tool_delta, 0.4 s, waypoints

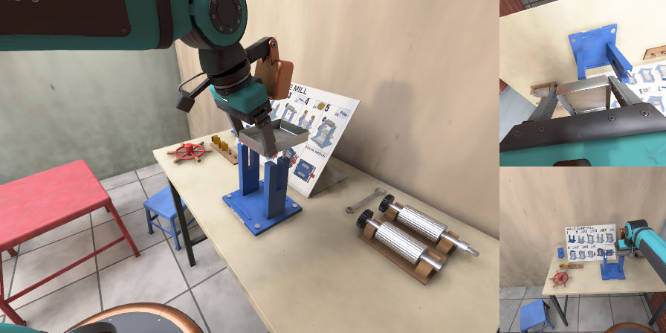R 7 203 410, 28 94 19, -58 1 82, 92. Camera 448, -1 54 84, 100 1 0

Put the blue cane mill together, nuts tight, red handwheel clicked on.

R500553533499500502490
